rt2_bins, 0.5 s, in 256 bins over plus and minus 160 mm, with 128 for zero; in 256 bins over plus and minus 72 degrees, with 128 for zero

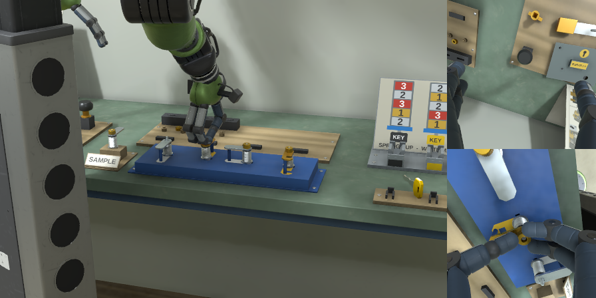R 258 -120 55, -7 -1 -100, -98 -17 7, 6, tips 0 -12 129, 12 9 130, -12 13 131. L 243 297 216, 8 -12 -99, -57 81 -15, 126, tips 0 75 145, 12 -74 147, -12 -74 147. Base. Camera -737 -1037 552, 70 62 -35, 65 -76 -1

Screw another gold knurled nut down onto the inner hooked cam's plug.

0 127 128 129 127 128 29 255 128 129 128 128 128 128 128 126 127 128 128 128 128 128 128 0 128 128 128 128 128 128 128 128 128 128 128 128
